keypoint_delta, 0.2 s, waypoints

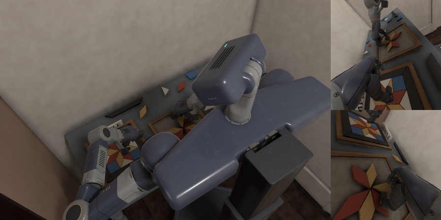R -9 1108 740, 0 100 -2, -97 0 25, 17, tips 17 24 107, 17 69 108, 6 44 63, -10 43 56, -22 41 51. L -221 1046 579, 1 100 0, -69 1 -72, 33, tips 16 -14 108, 16 -80 110, 6 -43 74, -10 -40 66, -22 -39 59. Base. Camera 1133, -6 81 59, 100 8 0

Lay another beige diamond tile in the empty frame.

R502504499485500504514499497t500509497i501491496m500500500r500500500l501500501 L500500500497500497503500503t500500500i500500500m500500499r500500500l500500500 B500500500
